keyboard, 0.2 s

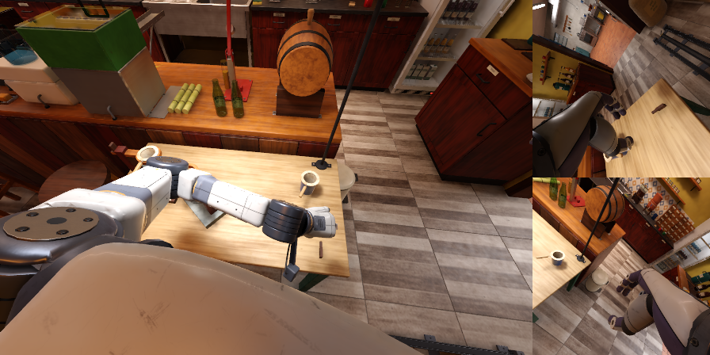R 503 251 232, 0 100 0, -3 0 100, 46, tips 15 16 124, 24 77 125, 7 77 125, -10 40 66, -22 40 59. L 138 560 212, 0 94 35, -100 0 2, 42, tips 15 -19 124, 24 -75 125, 7 -76 126, -10 -40 66, -21 -39 60. Base. Camera 1559, 0 82 58, 100 0 0

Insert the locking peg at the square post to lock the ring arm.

L> d28 f44 s14 i1 e4
